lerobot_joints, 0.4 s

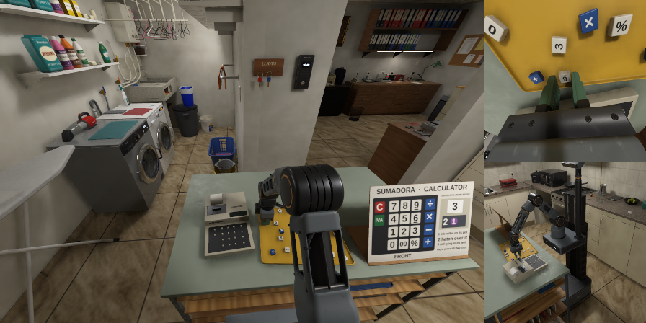R joints -2 33 107 0 40 -84, 503 14 39, -1 0 -100, -100 8 1, 23. Torso joints 497. Base. Camera 28 159 702, 82 -7 -57, -9 -100 0
{"j1.pos": -1.8, "j2.pos": 33.3, "j3.pos": 107.1, "j4.pos": -0.1, "j5.pos": 40.1, "j6.pos": -83.8, "grip.pos": 24, "t1.pos": 496.9, "forward.pos": 0.0, "left.pos": 0.0, "turn_left.pos": 0.0}

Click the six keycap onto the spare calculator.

{"j1.pos": -1.8, "j2.pos": 34.6, "j3.pos": 106.9, "j4.pos": -0.1, "j5.pos": 38.9, "j6.pos": -83.7, "grip.pos": 24, "t1.pos": 496.9, "forward.pos": 0.0, "left.pos": 0.0, "turn_left.pos": 0.0}
